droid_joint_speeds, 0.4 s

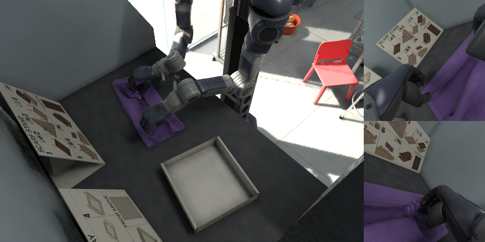R joints -85 -4 42 105 -55 -93 78, 416 -157 810, 26 -25 -93, 69 -63 36, 24, tips 15 27 124, 21 66 125, 4 66 125, -13 67 122, -27 69 109. L joints -41 11 34 105 12 -71 -24, 491 66 836, 15 -8 -99, -85 50 -17, 24, tips 15 -27 124, 21 -67 125, 4 -67 126, -12 -67 122, -27 -69 110. Torso joints 559. Base. Camera 772 646 1738, -34 -47 -82, -77 64 -4

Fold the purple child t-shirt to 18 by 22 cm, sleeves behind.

[0.10, -0.39, -0.03, 0.61, 0.61, 0.01, -0.44, 0.75, 0.000, 0.000, 0.000, 0.000, 0.000, 0.000, 0.000, 0.000, 0.000, 0.000, 0.000, 0.000, 0.000, 0.000, 0.000, 0.00, 0.00, 0.00, 0.00, 0.00, 0.00, 0.00, 0.75, 0.000, 0.000, 0.000, 0.000, 0.000, 0.000, 0.000, 0.000, 0.000, 0.000, 0.000, 0.000, 0.000, 0.000, 0.000, 0.000, 0.000, 0.000, 0.000]
